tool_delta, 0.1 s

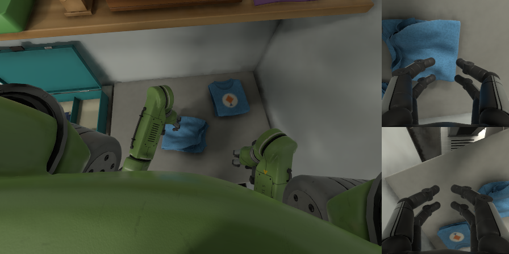R 213 637 90, 0 100 0, -98 0 20, 19, tips 18 -18 146, 18 18 147, -18 18 146, -18 -18 146. L -106 699 273, -2 100 0, -99 -2 10, 37, tips 18 27 146, 18 -27 146, -18 -27 147, -18 27 146. Base. Camera 1602, 0 94 35, 100 0 0

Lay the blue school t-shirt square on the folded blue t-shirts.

R500500500500500500499t500500500i500500500m500500500r500501500 L500511502502500500501t500500500i500500500m500499500r500500500 B500500500
